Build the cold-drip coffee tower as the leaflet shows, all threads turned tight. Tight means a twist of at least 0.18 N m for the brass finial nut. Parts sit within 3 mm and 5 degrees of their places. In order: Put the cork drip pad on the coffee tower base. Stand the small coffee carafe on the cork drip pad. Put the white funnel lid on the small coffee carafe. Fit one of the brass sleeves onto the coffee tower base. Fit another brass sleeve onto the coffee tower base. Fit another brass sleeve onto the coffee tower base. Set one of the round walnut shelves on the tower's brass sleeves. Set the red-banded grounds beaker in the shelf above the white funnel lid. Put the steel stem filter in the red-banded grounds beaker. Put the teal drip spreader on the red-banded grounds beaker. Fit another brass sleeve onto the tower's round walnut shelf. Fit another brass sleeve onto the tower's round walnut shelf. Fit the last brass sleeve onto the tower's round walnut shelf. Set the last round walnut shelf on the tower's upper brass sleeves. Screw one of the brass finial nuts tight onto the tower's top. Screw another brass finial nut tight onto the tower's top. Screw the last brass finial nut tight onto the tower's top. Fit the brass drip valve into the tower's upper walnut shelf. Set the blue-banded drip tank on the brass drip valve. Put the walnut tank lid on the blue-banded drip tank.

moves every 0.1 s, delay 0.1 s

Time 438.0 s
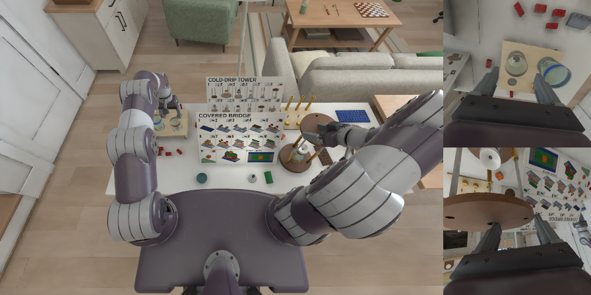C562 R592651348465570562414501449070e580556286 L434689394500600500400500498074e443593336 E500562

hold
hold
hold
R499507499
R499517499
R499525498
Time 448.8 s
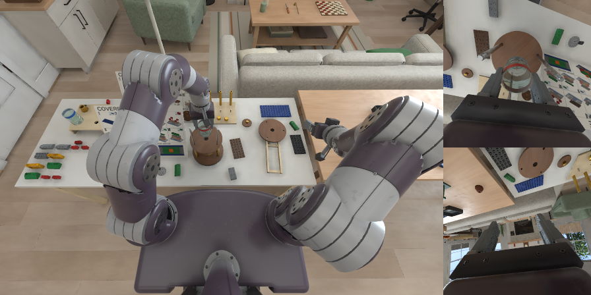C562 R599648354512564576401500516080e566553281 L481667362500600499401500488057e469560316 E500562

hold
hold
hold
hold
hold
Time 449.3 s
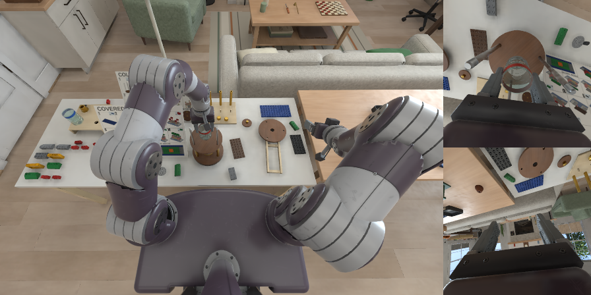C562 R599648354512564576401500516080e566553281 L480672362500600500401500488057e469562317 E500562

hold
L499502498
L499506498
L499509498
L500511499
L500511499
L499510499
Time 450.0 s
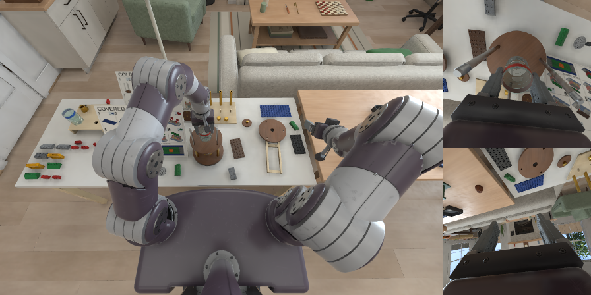C562 R599648354512564576401500516080e566553281 L480676362500600499401500488057e469565319 E500562

L499506499
hold
hold
hold
L499501499500500499514
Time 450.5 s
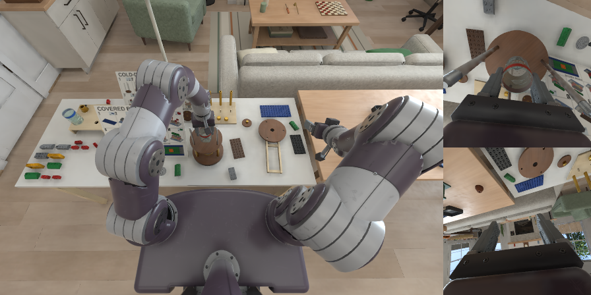C562 R599648354512564576401500516080e566553281 L480679362500600500401500488057e470567320 E500562

hold
hold
L499499499501500500500
L499492499
L500480499
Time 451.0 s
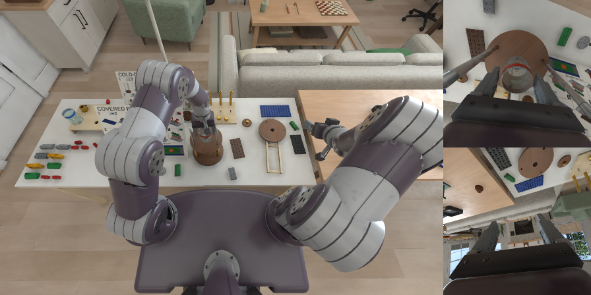C562 R599648354512564576401500516080e566553281 L480679362500600500401500488071e470567320 E500562

L497474500
L491477502
L480484506
L468490511499501500500
L458494514500502500500
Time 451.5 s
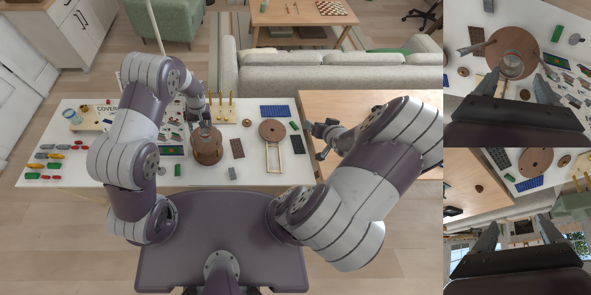C562 R599648354512564576401500516080e566553281 L472668365500600500401500488071e464560317 E500562

L453497514500502500500
L452501509500502500500
L451508501
L455516491501501501500
L460524481500502501500
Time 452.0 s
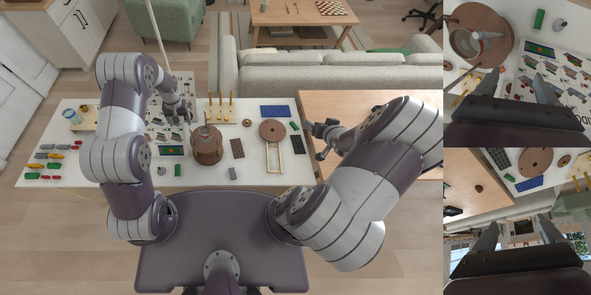C562 R599648354512564576401500516080e566553281 L450670368501600500400501491071e453562319 E500562

L467528475500502501500
L472531470500502501500
L475533467
L477532467500502500500
L477533467
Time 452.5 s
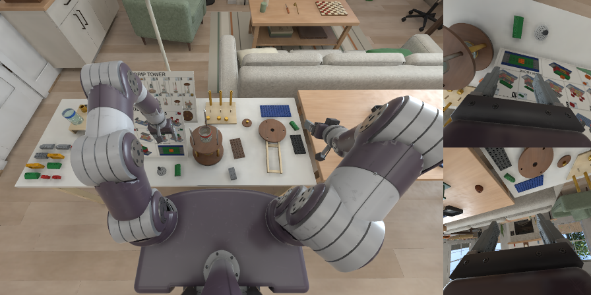C562 R599647354512564576401500516080e566553281 L434686354501600500400501494071e442567320 E500562

L478532468501501501500
L478532467501502501500
L478531467
L480529470500501500500
L483524475500501500500
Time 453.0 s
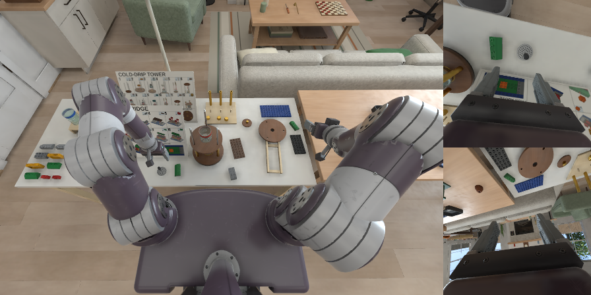C562 R599647354512564576401500516080e566553281 L422704337501600501400501497071e430578319 E500562

L489516483500501501500
L495506492
hold
hold
hold
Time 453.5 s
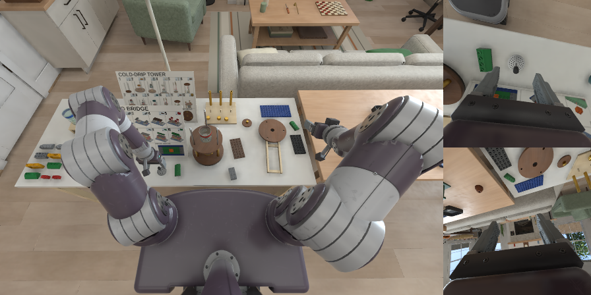C562 R599647354512564576401500516080e566553281 L418710331500600500400500498071e425584318 E500562

hold
hold
hold
L501508500500500500463
L502516500
L501520500
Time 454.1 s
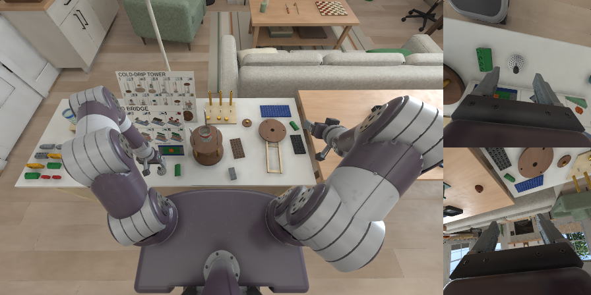C562 R599647354512564576401500516080e566553281 L418711331500600500400500498070e425585319 E500562

L501518500
L501510499
hold
L500499499
hold
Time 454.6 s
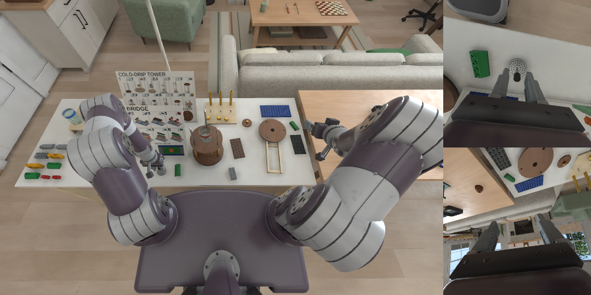C562 R599647354512564576401500516080e566553281 L419718331500600500400500498034e424592320 E500562

L500500499500500500474
hold
hold
L500499500
hold
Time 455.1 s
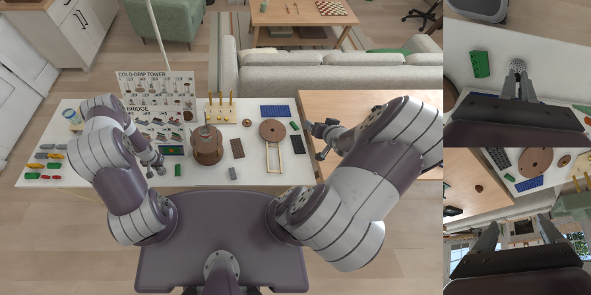C562 R599647354512564576401500516080e566553281 L419718331500600500400500498013e424592321 E500562

L500499499500500500494
L500497499
L500486500
L502473501
L510466506
L519464513500499500500
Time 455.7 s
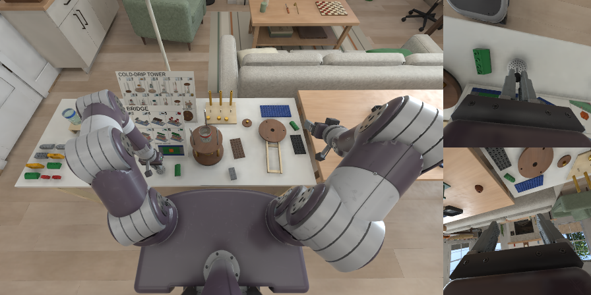C562 R599647354512564576401500516080e566553281 L419713332500600500400500498013e425587319 E500562

L525463518
L529461521500498499500
L530460522500498499500
L530460522500498499500
L530460522
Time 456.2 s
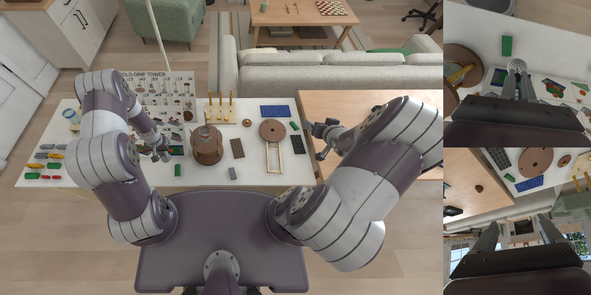C562 R599648354512564576401500516080e566553281 L432693342500600501400500496013e438570318 E500562

L531460523499498500500
L530460523
L530460523500498499500
L530461522
L530461522500499499500
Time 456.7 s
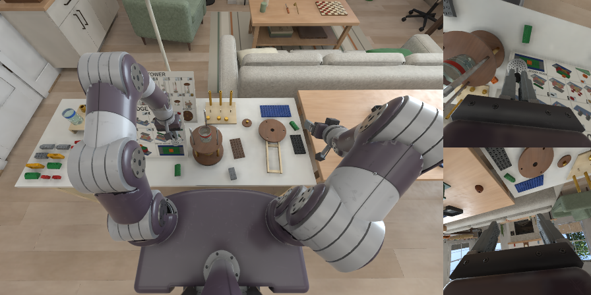C562 R599648354512564576401500516080e566553281 L448671354500600500400500492013e451557314 E500562

L532462521500498500500
L535465520
L537474513500498499500
L538485506
L536501497500499499500
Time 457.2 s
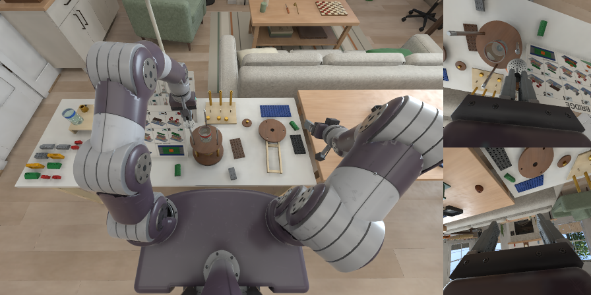C562 R599648354512564576401500516080e566553281 L466653365500600500401500489013e460552311 E500562

L532513490500499500500
L522520489
L513520492
L505513496
hold
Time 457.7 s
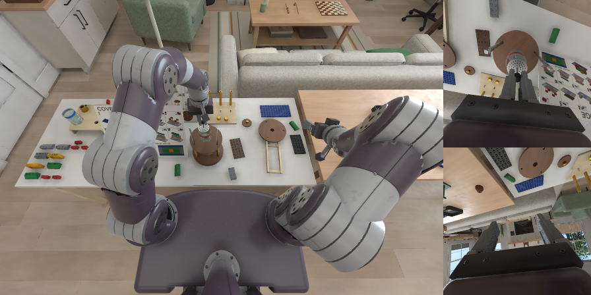C562 R599648354512564576401500516080e566553281 L480659362499600500401499488013e467555313 E500562

hold
hold
hold
L500499499
hold
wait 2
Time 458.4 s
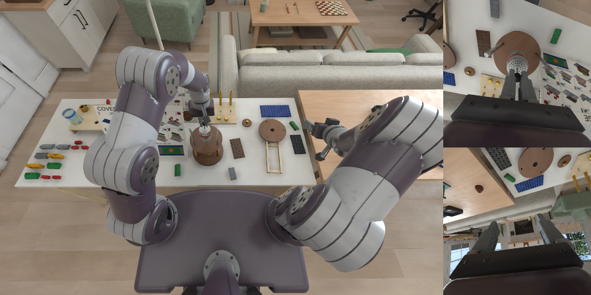C562 R599648354512564576401500516080e566553281 L481660362500600500401500488013e468556313 E500562

L499503499
L499506498
L500506499
L500506499
L499511499
L499517499
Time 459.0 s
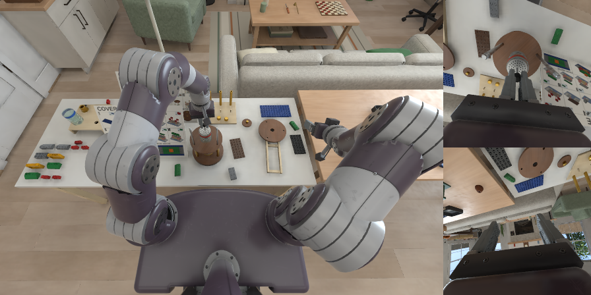C562 R599648354512564576401500516080e566553281 L481663362500600500401500488013e468557314 E500562

L499520499
L499520499
L499521499
L500519499
L500515498
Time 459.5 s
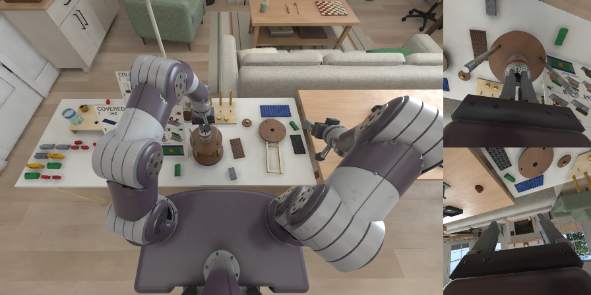C562 R599648354512564576401500516080e566553281 L481674362500600500401500488013e469564318 E500562

L499510499
L499504499
hold
hold
L499501499500499500510
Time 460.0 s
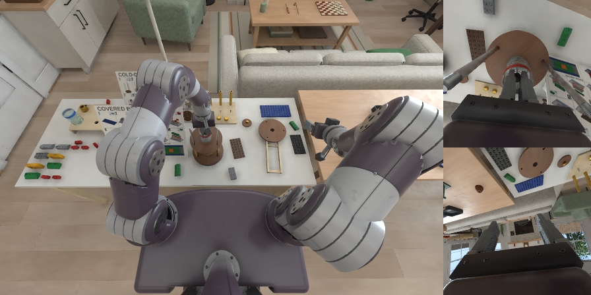C562 R599648354512564576401500516080e566553281 L481679362500600500401500488013e470567320 E500562

L499501499500499500506
hold
hold
L500496499
L499486499
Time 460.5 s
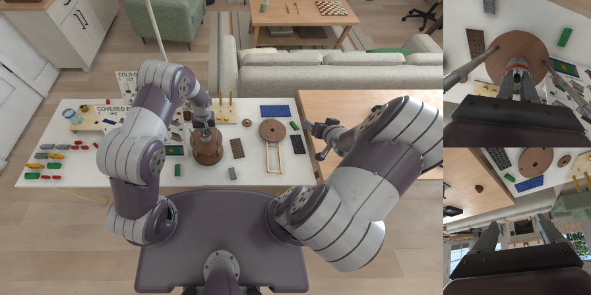C562 R599648354512564576401500516080e566553281 L481679362500600500401500487019e470567320 E500562

L497476500
L489475503
L478478506500501500500
L466480510
L456482512500501500500
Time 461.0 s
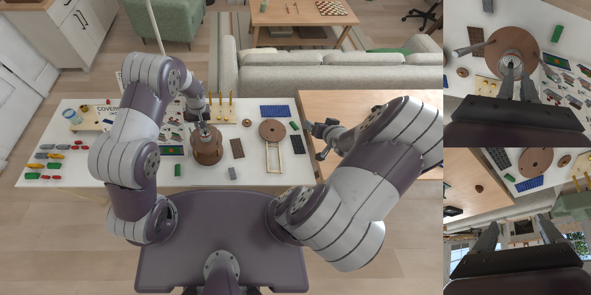C562 R599648354512564576401499516080e566553281 L474668364500600500401500488019e466561317 E500562

L450490507500501500500
L449499501500501500500
L448508494
L450515489500501501500
L453519486500502501500
